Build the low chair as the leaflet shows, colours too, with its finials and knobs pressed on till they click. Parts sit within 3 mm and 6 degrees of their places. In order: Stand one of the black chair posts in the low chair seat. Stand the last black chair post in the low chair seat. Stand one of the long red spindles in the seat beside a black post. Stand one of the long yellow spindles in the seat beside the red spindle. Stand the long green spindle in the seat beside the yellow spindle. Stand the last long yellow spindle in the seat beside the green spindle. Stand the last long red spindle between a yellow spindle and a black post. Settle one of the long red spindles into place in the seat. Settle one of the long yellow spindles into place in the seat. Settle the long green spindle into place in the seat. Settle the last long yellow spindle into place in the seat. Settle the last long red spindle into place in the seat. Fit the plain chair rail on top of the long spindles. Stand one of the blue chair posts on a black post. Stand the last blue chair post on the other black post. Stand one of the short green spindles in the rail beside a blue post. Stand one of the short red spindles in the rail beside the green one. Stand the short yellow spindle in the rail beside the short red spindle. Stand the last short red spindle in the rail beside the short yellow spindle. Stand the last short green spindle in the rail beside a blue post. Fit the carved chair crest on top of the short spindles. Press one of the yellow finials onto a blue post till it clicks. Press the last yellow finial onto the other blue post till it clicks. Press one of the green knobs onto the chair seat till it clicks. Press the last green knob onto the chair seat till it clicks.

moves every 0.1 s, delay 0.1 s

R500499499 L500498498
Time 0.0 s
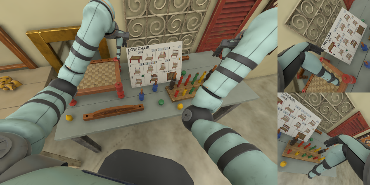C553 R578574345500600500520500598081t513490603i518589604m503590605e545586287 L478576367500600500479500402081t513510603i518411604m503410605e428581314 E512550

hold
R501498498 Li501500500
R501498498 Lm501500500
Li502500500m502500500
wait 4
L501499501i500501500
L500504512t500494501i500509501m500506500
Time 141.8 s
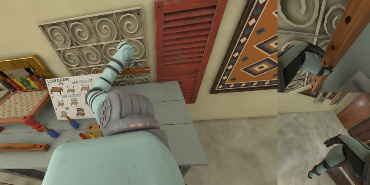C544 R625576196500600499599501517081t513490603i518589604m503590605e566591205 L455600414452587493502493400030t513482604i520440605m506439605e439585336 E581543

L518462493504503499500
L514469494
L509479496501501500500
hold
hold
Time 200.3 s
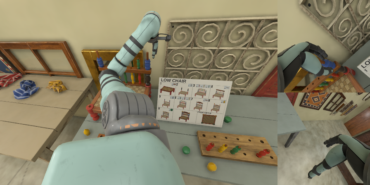C543 R634577197499600500599501516081t513490603i518589604m503590605e573593194 L517573402497600503479502402032t512483605i520439605m506438605e460575353 E581543

L538520466499512499500e511508501
L539519466499512499500e514508502
L539520466499512499500
L539520466499512499500
L539519467499513499500
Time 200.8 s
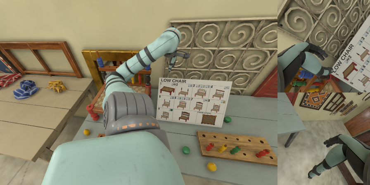C543 R634577197499600500599501516081t513490603i518589604m503590605e573594194 L539585384498600503459502409032t512483605i520439605m506438605e466579355 E581543

L539519466499513499500e524511503
L539519466499513499500e527513502
L539519466499514499500e528513500
L539519466498514499500e529513499
L539520465498513499500e531515497
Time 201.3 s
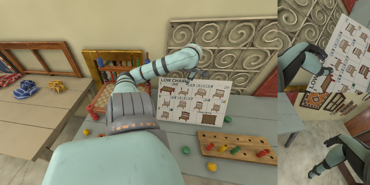C543 R633577197499600500599501516081t513490603i518589604m503590605e572593195 L560596367498600503438501421032t512483605i520439605m506438605e479582356 E581543

L539520465499513499500e533518494
L539519466499513498500e534519491
L539519466499513499500e534519489
L539519465500514499500e535519486
L539518465500513499500
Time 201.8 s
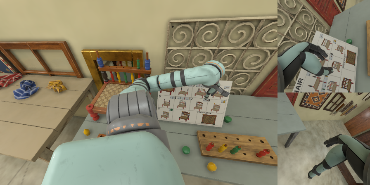C543 R633577197499600500599501516081t513490603i518589604m503590605e572593195 L582608350498600502421500438032t512483605i520439605m506438605e497590353 E581543

L539519465499513499500
L540519465499513498500
L539519465499512498500
L539519465500511499500
L539519465500512499500
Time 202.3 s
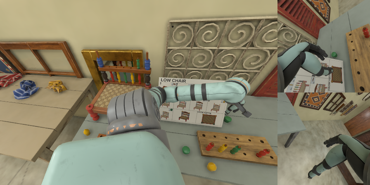C543 R633577197499600500599501516081t513490603i518589604m503590605e572593195 L603619332499600501409499458032t512483605i520439605m506438605e515598345 E581543

L539519465499512499500
L539519465499511499500
L539518465500510498500
L539518465500509498500
L537519466500509498500
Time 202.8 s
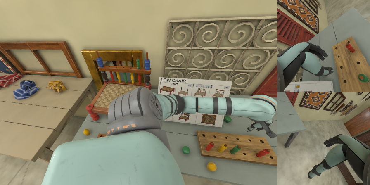C543 R633577197499600500599501516081t513490603i518589604m503590605e572593195 L625630315499600501403499477032t512483605i520439605m506438605e533600332 E581543

L533519470500508499500
L525518477500506499500
L515519485500505498500
L507515491
hold
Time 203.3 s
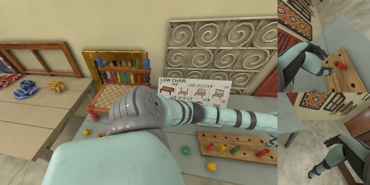C543 R633577197499600500599501516081t513490603i518589604m503590605e572593196 L640642303499600500401499489032t512483605i520439605m506438605e545597320 E581543

hold
hold
hold
L498509497500501500500
L497521496
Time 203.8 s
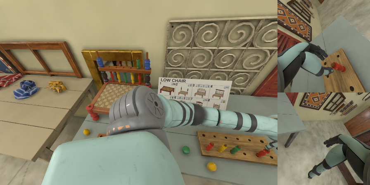C543 R633577197499600500599501516081t513490603i518589604m503590605e572593196 L641644301500600500401501490032t512483605i520439605m506438605e546598318 E581543

L497526498
L498527499500500500500
L499522499
L499515499
L499507500
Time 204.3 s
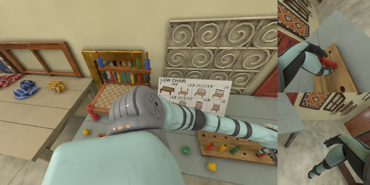C543 R633577197499600500599501516081t513490603i518589604m503590605e572593196 L641658300500600500400500491032t512483605i520439605m506438605e546600314 E581543

hold
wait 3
Lt501496500i500502500m500502500
Lt501494500i500504500m500505500
Lt500494500i500504500
Lt500494500i500504500m500505500
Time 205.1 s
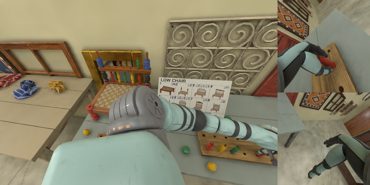C543 R633577197499600500599501516081t513490603i518589604m503590605e572593196 L641660301500600500400500491027t513480605i520441605m506440605e546600313 E581543

Lt500495500i500504500m500505500
Lt500495500i500504500
Lt500495500i500504500m500505500
Lt500500499i500504500m500499500
Lt500500499i500505500m500499500
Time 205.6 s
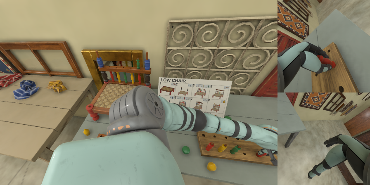C543 R633577197499600500599501516081t513490603i518589604m503590605e572593196 L641660301500600500400500491015t513474605i520446605m506446605e546600313 E581543

Lt500493498i499501499m500503499
Lt501487497i499503499m500506498
Lt501489498i499501499m500505499
L499496499t501490497i499504499
L498486500t501490497m499505498
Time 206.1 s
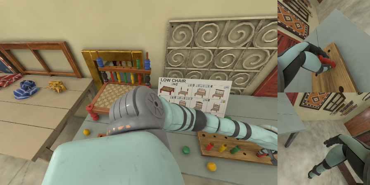C543 R633577197499600500599501516081t513490603i518589604m503590605e572593196 L641660301500600500400500491013t513472605i520447605m506446605e546600313 E581543

L497476501
L490468506500499500500
L482464512500498500500
L473467521500497500500t501489497i499506498m500506498
L465472527500497501500t501488496m500507497e472501533
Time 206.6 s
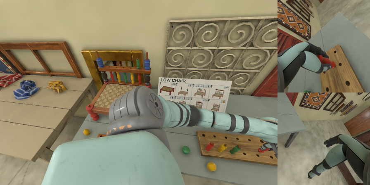C543 R633577197499600500599501516081t513490603i518589604m503590605e572593196 L637647303500600500401500489013t513472604i520446605m505446605e541601320 E581543

L461475529500497501500t501487496i499507498e469499533
L461477530500497500500
L461477530500497500500
L460477530500496501500
L460477530500496501500
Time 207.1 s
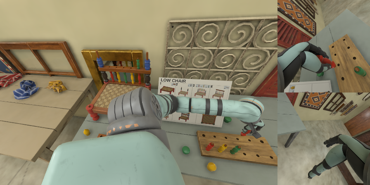C543 R633577197499600500599501516081t513490603i518589604m503590605e572593195 L617634319501600500401501483013t513472604i520447605m505447605e524601337 E581543

L461476530500496501500
L461476530500496501500
L461477529500496501500
L461477529500496501500
L460476530500495501500
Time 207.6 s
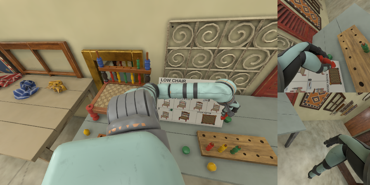C543 R633577197499600500599501516081t513490603i518589604m503590605e572593195 L596621335501600500403501476013t513472605i520447605m505447605e503593351 E581543

L460476530500495501500
L461476530500495500500
L461477529500495500500e460480505
L461477529500495501500e462484501
L461476530501495501500e463486498
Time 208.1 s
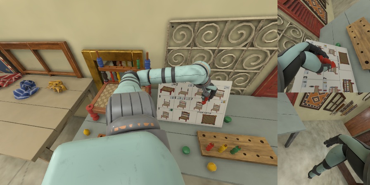C543 R633577197499600500599501516081t513490603i518589604m503590605e572593195 L575609351501600500406501467013t513472605i520447605m505447605e481580358 E581543

L461476530501495501500e465490495
L460476530500495500500
L460476530500495500500
L461477530500495501500
L461477530500495501500
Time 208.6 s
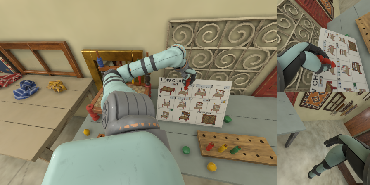C543 R634577197499600500599501516081t513490603i518589604m503590605e573593195 L553597368501600500409501459013t513472605i520447605m505447605e461576354 E581543

L460476530501495501500
L460476530501495500500
L460476530500495500500e484497492
L460476530500495501500e489495495
L460476530500495501500
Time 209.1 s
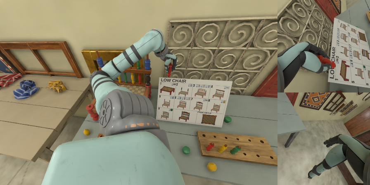C543 R634577197499600500599501516081t513490603i518589604m503590605e573593194 L532585384501600500413501451013t513472605i520447605m505447605e450573349 E581543

L461477529500495500500
L460477529501495500500
L460476530501495500500
L460476530500496500500
L459478530500496501500
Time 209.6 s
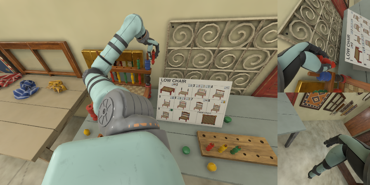C543 R634577197499600500599501516081t513490603i518589604m503590605e573594194 L511573401501600500417501444013t513472605i520447605m505447605e446568347 E581543

L458481531501495501500e503488505
L458486531501495500500t500487496
L458496531501496500500
L459508530500496501500
L466524524500496500500
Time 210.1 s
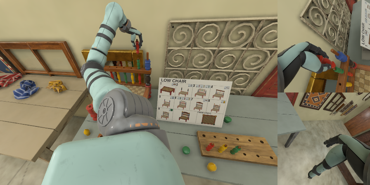C543 R634577197499600500599501516081t513490603i518589604m503590605e573594194 L489565418501600500421501438013t512472605i520447605m505447605e447562349 E581543

L475538517501497500500
L485543510501497501500
L493540504
L497533500501498500500e504525495
L499524498
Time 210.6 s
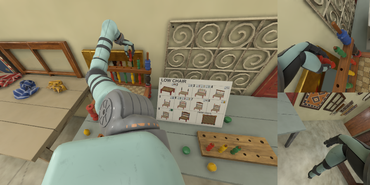C543 R634577197499600500599501516081t513490603i518589604m503590605e573594194 L478585426500600500424500434013t512472605i520447605m505447605e449571348 E581543

L500512498
hold
hold
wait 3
L498498498
hold
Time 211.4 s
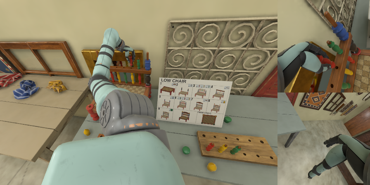C543 R634577197499600500599501516081t513490603i518589604m503590605e573594194 L478592426500600501425501434013t512472605i520447605m505447605e449577347 E581543

hold
hold
L498501499499500499500
L497504498
L497505498500500499500
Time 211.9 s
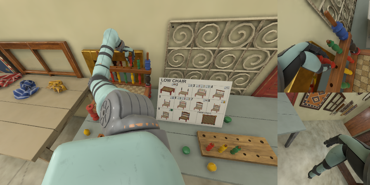C543 R634577197499600500599501516081t513490603i518589604m503590605e573594194 L477593426501600500425501433013t512472605i520447605m505447605e449577347 E581543

L498505499
L499504499
L499503498
L499503498
L499504499
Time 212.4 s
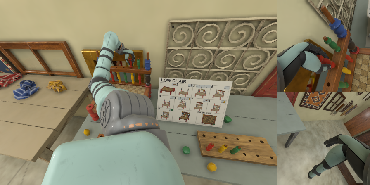C543 R634577197499600500599501516081t513490603i518589604m503590605e573594194 L477596426502600500425501434013t512472605i520447605m505447605e449579346 E581543

hold
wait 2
Lt501490497i499505498m500505498
Lt500497499i500502499m500502499
Lt500501500i500499500m500499500
Lt500501500i500498500m500499500
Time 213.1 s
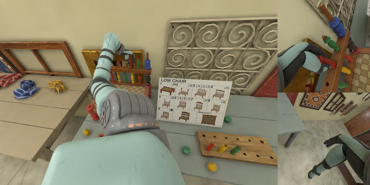C543 R634577197499600500599501516081t513490603i518589604m503590605e573594194 L477597426502600500425501434014t512473605i520447605m505446605e450580346 E581543

Lt500502500i500498500m500498500
Lt500502500i500497500m500497500
Lt500507500i500495500m500494500
Lt500508500i500494500m500494500
Lt501506500m500496500
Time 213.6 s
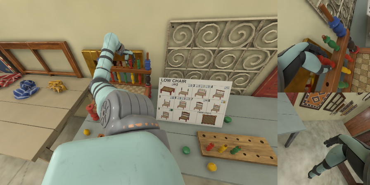C543 R634577197499600500599501516081t513490603i518589604m503590605e573594194 L477597426502600500425501434023t512478605i520442605m505441605e450580346 E581543

hold
hold
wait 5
L499496498
L499486498
L500474499
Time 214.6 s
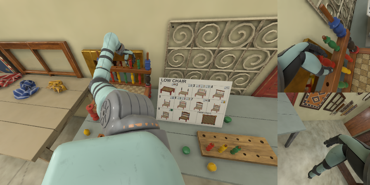C543 R634577197499600500599501516081t513490603i518589604m503590605e573594194 L477596426502600500425501434031t513482605i520439605m505439605e449580345 E581543

L499463499
L501455497500502500500
L506451492500505500500
L513453485500508500500e501477506
L524468474500510500500
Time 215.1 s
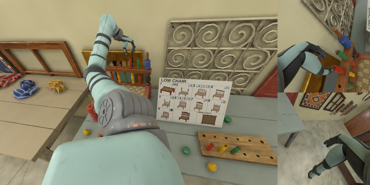C543 R634577197499600500599501516081t513490603i518589604m503590605e573594194 L479574424502600500422501437031t513482605i520439605m505439605e448567349 E581543

L533486465500511500500
L536502461499511499500
L536512461499512499500
L535518462500513499500
L535520462499514499500
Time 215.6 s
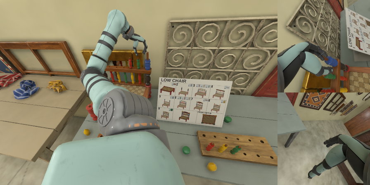C543 R634577197499600500599501516081t513490603i518589604m503590605e573593194 L498572406501600500411501455031t513482605i520439605m505439605e445568347 E581543

L536521462499515499500e504519496
L536521462499515499500e508522497
L536521462499515500500e510520499
L536520462500515500500e511517500
L535520462500516499500e512517500
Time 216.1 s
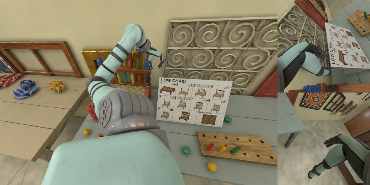C543 R634577197499600500599501516081t513490603i518589604m503590605e573593194 L518584386500600500402500481031t513482605i520439605m505439605e447578345 E581543

L535520462499516499500e515516501
L536521462499516499500e518515503
L536520462500516499500e520516503
L536520462500516499500e523516504
L536520462499517499500e525515504
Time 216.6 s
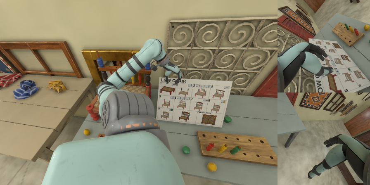C543 R634577197499600500599501516081t513490603i518589604m503590605e573594194 L538596366500600500401500511031t513482605i520439605m505439605e455586346 E581543

L536520462499517499500e528516503
L536520461500516499500e531515503
L536520461500515499500e533516502
L536520461500515499500e536516500
L536520462500516499500e538516498
